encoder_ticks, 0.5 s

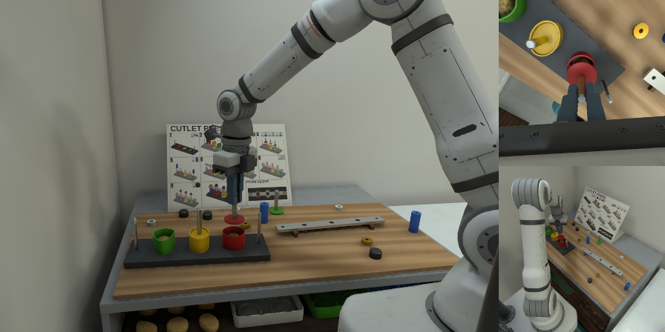R joints -40 25 104 0 51 0, 457 331 159, 0 0 -100, 64 -77 0, 11. Torso joints 511. Base. Camera -292 488 469, 93 -24 -29, -24 -97 3
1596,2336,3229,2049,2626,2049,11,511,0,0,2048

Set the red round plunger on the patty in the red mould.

1595,2357,3240,2048,2593,2050,0,511,0,0,2048
